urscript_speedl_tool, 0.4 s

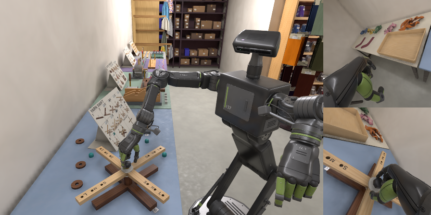R -135 632 760, 0 100 -1, -71 -1 -71, 27, tips 16 20 124, 16 82 126, 6 43 74, -10 40 66, -21 39 59. L 293 399 370, 0 100 0, 57 0 82, 38, tips 15 -11 114, 15 -83 115, 6 -43 74, -10 -40 66, -21 -39 59. Base. Camera 772, 1 42 91, 100 -1 0

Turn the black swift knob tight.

speedl(in_tool([-0.056, 0.019, 0.000, 0.00, 0.00, 0.00]), a=5) # right
rq_move(195) # right
set_thumb([-0.003, -0.003, 0.001]) # right
set_index([-0.001, -0.012, -0.002]) # right
set_middle([0.000, 0.000, 0.000]) # right
set_ring([0.000, 0.000, 0.000]) # right
set_little([0.000, 0.000, 0.000]) # right
speedl(in_tool([0.003, 0.002, -0.002, 0.00, 0.00, 0.00]), a=5) # left
rq_move(154) # left
set_thumb([0.000, 0.000, 0.000]) # left
set_index([0.000, 0.000, 0.000]) # left
set_middle([0.000, 0.000, 0.000]) # left
set_ring([0.000, 0.000, 0.000]) # left
set_little([0.000, 0.000, 0.000]) # left
set_base([0.000, 0.000, -0.005])
